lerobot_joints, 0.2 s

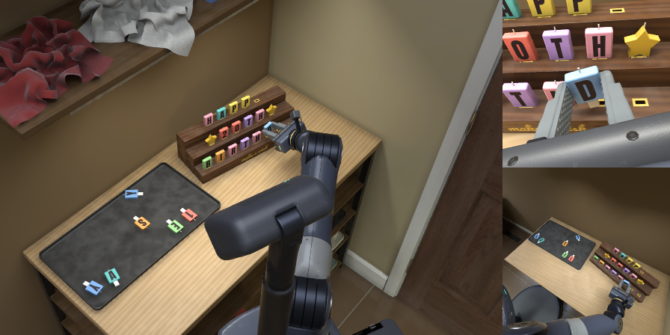R joints 34 75 53 96 45 46, 752 -270 101, 89 26 -38, 35 -92 19, 31. Torso joints 536. Base. Camera -463 421 1461, 59 -31 -74, -42 -91 4
{"j1.pos": 33.6, "j2.pos": 74.9, "j3.pos": 52.8, "j4.pos": 95.6, "j5.pos": 45.4, "j6.pos": 46.5, "grip.pos": 28, "t1.pos": 535.9, "forward.pos": 0.0, "left.pos": 0.0, "turn_left.pos": 0.0}

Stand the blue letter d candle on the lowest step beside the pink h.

{"j1.pos": 33.2, "j2.pos": 77.2, "j3.pos": 49.9, "j4.pos": 98.9, "j5.pos": 43.6, "j6.pos": 54.8, "grip.pos": 25, "t1.pos": 535.9, "forward.pos": 0.0, "left.pos": 0.0, "turn_left.pos": 0.0}
